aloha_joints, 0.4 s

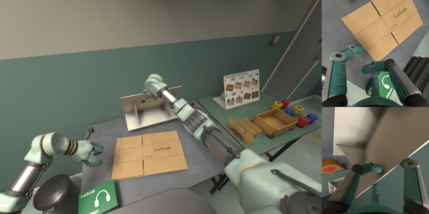R joints 63 11 -40 58 41 -87 53, 785 -194 273, 65 -14 -75, 76 3 65, 44, tips 0 9 133, 34 21 148, -35 23 149. L joints 33 32 -30 99 -145 101 -100, 518 149 168, 17 -53 -83, -28 -83 48, 52, tips 0 -24 115, 35 -19 147, -34 -19 147. Torso joints 476. Base. Head -18 40. Camera 109 -24 761, 72 -24 -65, -31 -95 0
[0.577, 0.563, -0.526, 1.722, -2.532, 1.755, -1.742, 0.37, 0.000, -0.024, 0.115, 0.035, -0.019, 0.147, -0.034, -0.019, 0.147, 1.093, 0.189, -0.692, 1.004, 0.717, -1.526, 0.929, 0.31, 0.000, 0.009, 0.133, 0.034, 0.021, 0.148, -0.035, 0.023, 0.149, 0.476, 0.000, 0.000, 0.000, -0.314, 0.698]

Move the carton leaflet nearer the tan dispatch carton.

[0.576, 0.563, -0.526, 1.721, -2.531, 1.755, -1.743, 0.37, 0.000, -0.023, 0.115, 0.035, -0.020, 0.147, -0.034, -0.019, 0.147, 1.050, 0.184, -0.719, 0.951, 0.654, -1.405, 0.906, 0.32, 0.000, 0.025, 0.116, 0.031, 0.008, 0.147, -0.034, 0.010, 0.148, 0.476, 0.000, 0.000, 0.000, -0.314, 0.698]
